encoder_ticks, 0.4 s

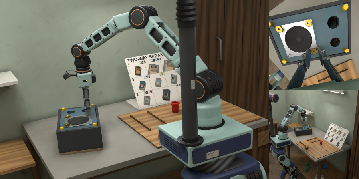R joints -23 43 12 78 -10 60 -40, 534 300 145, 1 0 -100, 97 -22 0, 26. Torso joints 355. Base. Camera -1165 812 796, 87 -39 -31, -43 -90 -7
1786,2534,2190,2940,1935,2727,1596,26,355,0,0,2048

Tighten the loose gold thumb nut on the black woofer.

1842,2551,2283,2940,1857,2734,1225,10,355,0,0,2048
